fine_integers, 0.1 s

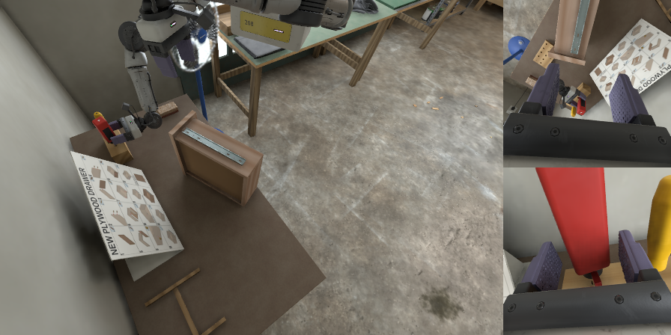R 605 -459 919, 84 -55 6, -55 -84 0, 70. L 580 -42 1361, 1 17 -99, 100 -5 0, 62. Base. Camera 976 298 1700, -50 -17 -85, -39 92 5
60525,-45863,91882,18330,-5487,19396,6992,57951,-4171,136102,-21834,-20842,-1848,6187,0,0,0

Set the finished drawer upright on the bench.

57793,-43968,91885,18364,-5584,19422,6992,57912,-4182,136091,-21842,-20839,-1846,6187,-1,1,3
